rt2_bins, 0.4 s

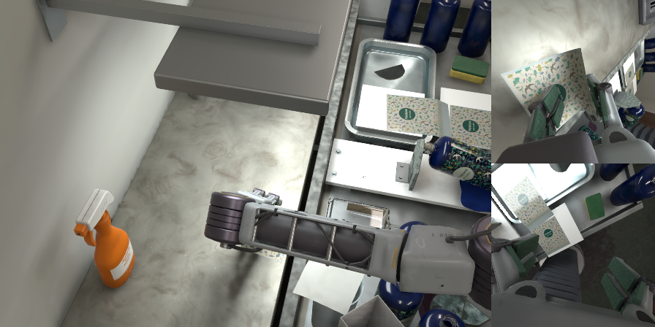R 508 4 296, 0 0 -100, 0 -100 0, 112. L 445 750 134, 36 -50 -79, 46 -64 62, 56. Camera -78 1088 1032, 56 -32 -76, -51 -86 -1

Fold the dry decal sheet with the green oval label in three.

0 128 128 128 128 128 128 0 127 136 126 115 118 156 155
